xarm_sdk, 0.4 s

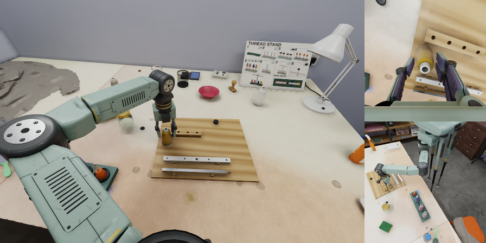R 737 -16 831, 0 0 -100, 10 -100 0, 51. Base. Camera 239 -12 1347, 73 -11 -67, -15 -99 0
arm.set_servo_cartesian([737.4, -15.5, 831.2, -179.9, -0.2, 5.7])
arm.set_gripper_position(359)
base.move(0.0, 0.0, 0.0)

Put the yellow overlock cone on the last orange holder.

arm.set_servo_cartesian([736.7, -15.8, 829.1, -180.0, -0.3, 5.7])
arm.set_gripper_position(62)
